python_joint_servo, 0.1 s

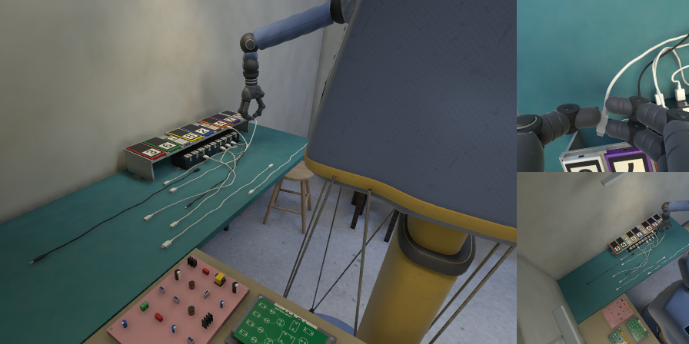R joints 95 62 -116 97 -73 -3 56, 692 -555 141, -4 -9 -100, 37 93 -10, 4, tips 0 -14 157, 15 12 160, -15 14 160. Torso joints 851. Base. Camera -7 686 629, 40 -77 -49, -87 -49 5
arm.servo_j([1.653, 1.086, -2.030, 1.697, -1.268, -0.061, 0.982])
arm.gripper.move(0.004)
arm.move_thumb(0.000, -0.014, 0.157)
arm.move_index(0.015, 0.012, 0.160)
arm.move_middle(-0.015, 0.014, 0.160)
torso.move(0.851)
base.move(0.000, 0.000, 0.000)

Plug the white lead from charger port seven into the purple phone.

arm.servo_j([1.641, 1.040, -2.043, 1.652, -1.244, -0.077, 0.750])
arm.gripper.move(0.000)
arm.move_thumb(0.000, -0.006, 0.154)
arm.move_index(0.015, 0.005, 0.156)
arm.move_middle(-0.015, 0.006, 0.156)
